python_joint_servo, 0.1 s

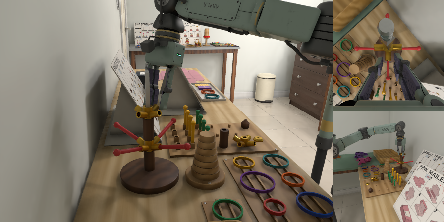R joints -8 105 82 86 91 100 -95, 731 -310 191, 27 8 -96, 30 -95 0, 28. Torso joints 614. Base. Camera 1105 224 399, -57 -75 -34, -80 60 0
arm.servo_j([-0.141, 1.840, 1.432, 1.507, 1.592, 1.752, -1.660])
arm.gripper.move(0.028)
torso.move(0.614)
base.move(0.000, 0.000, 0.000)

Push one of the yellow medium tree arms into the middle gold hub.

arm.servo_j([-0.156, 1.871, 1.414, 1.615, 1.594, 1.758, -1.717])
